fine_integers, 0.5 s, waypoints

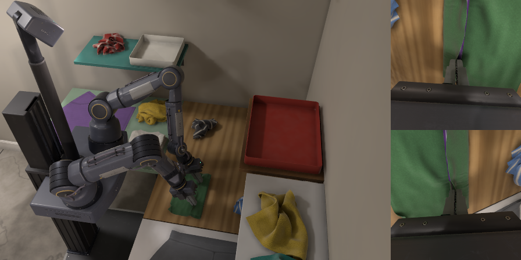R 490 -6 782, 45 -3 -89, 89 -4 45, 2. L 498 124 782, 45 -3 -89, -89 6 -45, 2. Base. Camera 681 -927 2154, -13 70 -70, 99 16 -2
49031,-619,78204,20050,19047,4411,174,49833,12417,78194,-19046,20301,-4750,169,0,0,0

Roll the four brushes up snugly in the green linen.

48938,-611,78064,19931,18917,4649,383,49738,12353,78017,-18935,20155,-5016,379,25,-2,-1
